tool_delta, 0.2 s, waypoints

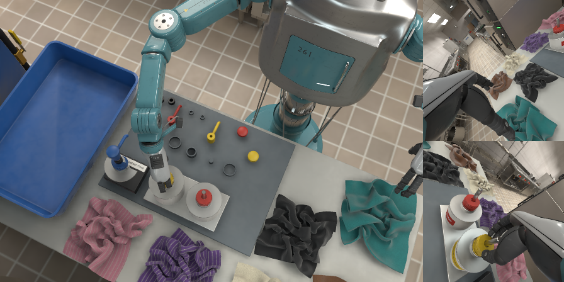R -140 1127 343, -4 100 7, 18 8 -98, 33, tips 15 23 124, 24 70 125, 7 71 126. L 500 955 304, 0 100 0, 43 0 90, 96, tips 15 12 123, 21 -106 124, 4 -106 125. Base. Camera 2198, 0 93 37, 100 0 0

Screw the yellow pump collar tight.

R499501502499497461500t500500500i500501500m500499499 L500500500
